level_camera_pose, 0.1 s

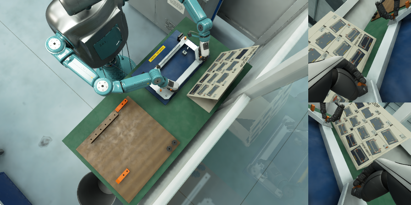R 114 1126 354, -1 100 0, 98 1 -21, 5, tips 15 35 125, 21 54 125, 4 55 126. L 317 1126 577, 0 100 0, -31 0 95, 5, tips 15 -35 124, 21 -54 125, 4 -55 126. Base. Camera 1201, 0 97 23, 100 0 0
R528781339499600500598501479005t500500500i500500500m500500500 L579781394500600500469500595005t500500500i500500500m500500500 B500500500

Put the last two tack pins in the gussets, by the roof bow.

R529781339499600500598501479002t500500499i500501500m500500499 L579782394500600500469500595003
